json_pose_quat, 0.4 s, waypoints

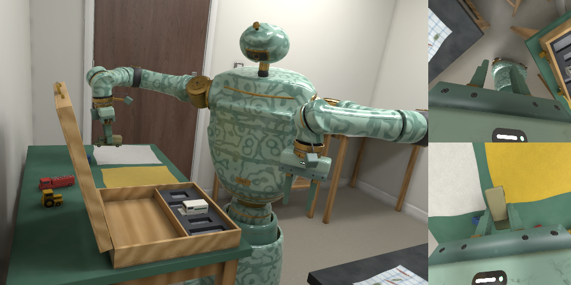R 375 -452 121, -13 10 -99, 60 80 0, 30. L 481 249 138, 1 0 -100, 4 -100 0, 44. Base. Camera 1248 353 464, -88 -39 -26, -44 89 12
{"right": {"position": [0.375, -0.452, 0.121], "rotation": [0.077, -0.313, -0.946, -0.027], "gripper": 0.030}, "left": {"position": [0.481, 0.249, 0.138], "rotation": [0.002, -1.000, -0.020, -0.003], "gripper": 0.044}, "base": [0.000, 0.000, 0.000]}

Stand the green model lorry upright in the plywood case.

{"right": {"position": [0.409, -0.357, 0.120], "rotation": [0.083, -0.028, -0.996, -0.006], "gripper": 0.027}, "left": {"position": [0.482, 0.249, 0.138]}}
